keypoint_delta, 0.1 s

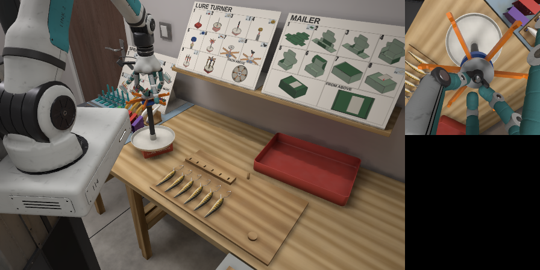R -208 464 997, 0 100 0, 78 0 62, 19, tips 0 -18 146, 112 -37 130, 10 14 147, -10 14 147, -112 -36 129. Base. Camera 1561, 0 56 83, 100 1 0

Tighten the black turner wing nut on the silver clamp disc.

R496500503500500494501500506t500495503i502499498m500500500r500500500l500500500 B500500500
